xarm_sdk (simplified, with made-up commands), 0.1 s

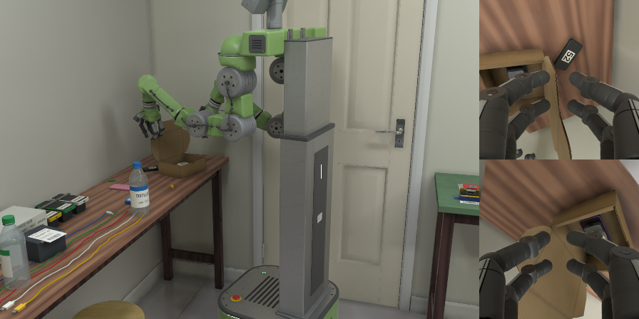R 477 -113 163, 47 10 -87, -74 59 -33, 16, tips 18 -16 146, 18 16 145, -18 16 145, -18 -16 145. L 578 102 189, 22 -29 -93, 96 -11 26, 20, tips 18 18 147, 18 -18 147, -18 -18 147, -18 18 147. Base. Camera -864 1759 704, 49 -82 -28, -86 -51 -1
right.set_servo_cartesian([477.4, -113.2, 162.7, -159.2, 20.7, -120.8])
right.set_gripper_position(110)
right.move_thumb(18.2, -16.5, 146.0)
right.move_index(18.4, 15.8, 145.4)
right.move_middle(-18.4, 15.9, 145.4)
right.move_ring(-18.4, -16.1, 145.4)
left.set_servo_cartesian([578.5, 101.7, 188.9, 164.5, 14.7, 79.6])
left.set_gripper_position(133)
left.move_thumb(18.2, 17.8, 146.6)
left.move_index(18.4, -18.0, 146.5)
left.move_middle(-18.4, -17.7, 146.6)
left.move_ring(-18.4, 17.8, 146.5)
base.move(0.0, 0.0, 0.0)

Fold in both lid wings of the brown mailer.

right.set_servo_cartesian([499.6, -130.1, 177.6, -160.0, 17.2, -108.0])
right.set_gripper_position(131)
right.move_thumb(18.2, -18.0, 146.4)
right.move_index(18.4, 18.1, 146.3)
right.move_middle(-18.4, 18.1, 146.3)
right.move_ring(-18.4, -18.3, 146.3)
left.set_servo_cartesian([579.0, 101.9, 188.7, 164.5, 14.6, 79.7])
left.move_thumb(18.2, 17.7, 146.6)
left.move_index(18.4, -18.1, 146.1)
left.move_middle(-18.4, -17.8, 146.2)
left.move_ring(-18.4, 17.9, 146.1)
base.move(-0.1, 0.0, 0.0)
